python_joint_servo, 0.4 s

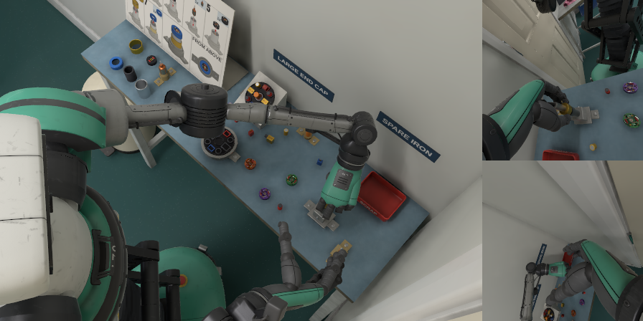R joints 17 13 -20 139 22 -82 110, 436 -12 378, 34 92 -22, 80 -40 -44, 96, tips 15 -12 123, 21 106 124, 4 106 125, -13 107 122, -28 104 102. L joints 60 19 -49 44 85 -96 -102, 528 148 108, 0 1 -100, 47 88 1, 19, tips 14 -29 125, 24 -63 126, 6 -63 125, -10 -40 62, -21 -40 56. Torso joints 390. Base. Camera 320 -202 1166, 2 41 -91, 99 -11 -3
right.servo_j([0.296, 0.232, -0.349, 2.426, 0.392, -1.439, 1.927])
right.gripper.move(0.096)
right.move_thumb(0.015, -0.012, 0.123)
right.move_index(0.021, 0.106, 0.124)
right.move_middle(0.004, 0.106, 0.125)
right.move_ring(-0.013, 0.107, 0.122)
right.move_little(-0.028, 0.104, 0.102)
left.servo_j([1.054, 0.332, -0.857, 0.762, 1.489, -1.673, -1.784])
left.gripper.move(0.019)
left.move_thumb(0.014, -0.029, 0.125)
left.move_index(0.024, -0.063, 0.126)
left.move_middle(0.006, -0.063, 0.125)
left.move_ring(-0.010, -0.040, 0.062)
left.move_little(-0.021, -0.040, 0.056)
torso.move(0.390)
base.move(0.000, 0.000, 0.000)

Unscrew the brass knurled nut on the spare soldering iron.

right.servo_j([0.295, 0.233, -0.347, 2.425, 0.393, -1.437, 1.926])
left.servo_j([0.780, 0.606, -0.764, 1.338, 1.386, -1.222, -0.926])
left.gripper.move(0.004)
left.move_thumb(0.017, -0.042, 0.122)
left.move_index(0.022, -0.055, 0.124)
left.move_middle(0.006, -0.059, 0.124)
left.move_ring(-0.010, -0.041, 0.058)
left.move_little(-0.021, -0.041, 0.052)
